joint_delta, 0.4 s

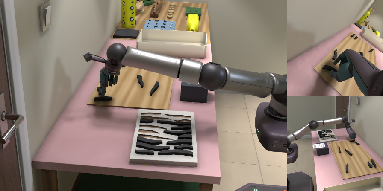R joints -28 74 -81 35 42 76 73, 781 26 46, 16 5 -99, 27 -96 -1, 13, tips 15 27 124, 15 66 125, 6 43 74, -10 40 66, -21 39 60. Torso joints 467. Base. Camera 428 1575 774, 11 -90 -42, -99 -13 2

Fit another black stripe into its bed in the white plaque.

R491509506521501478495501t500501500i500500500m500500500r500500500l500500500
